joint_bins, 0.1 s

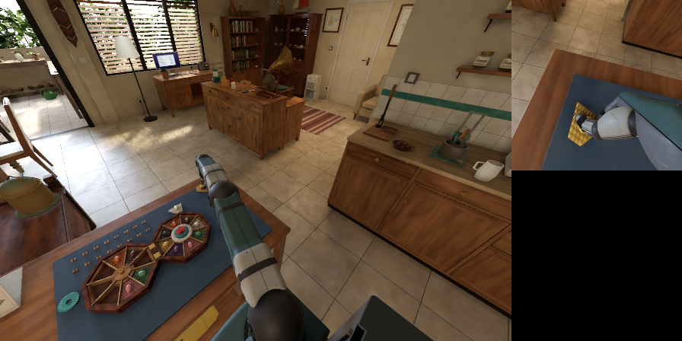R joints 19 76 34 58 100, 781 -216 903, 45 47 -76, -27 -74 -62, 0, tips 51 48 116, 20 44 119, 5 40 64. Torso joints 685. Base. Camera 2 113 1650, 57 -55 -61, -70 -72 0

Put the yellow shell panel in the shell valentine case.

128 123 129 132 128 0 128 128 128 128 128 128 128 128 128 128 128 128 128
